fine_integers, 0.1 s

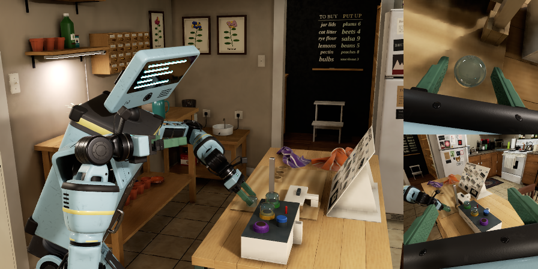R 294 -316 416, 72 69 -7, 69 -71 15, 110. L 526 213 36, 68 -12 -73, -18 -98 -1, 68. Base. Camera 475 -1387 703, -8 97 -24, 100 8 -2
29372,-31567,41597,-18241,-9005,-18138,11000,52648,21332,3561,28513,-2656,11339,6767,0,0,0

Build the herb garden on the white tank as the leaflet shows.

29397,-31565,41571,-18237,-9004,-18139,11000,52698,21284,3368,28508,-2652,11341,6767,5,6,0
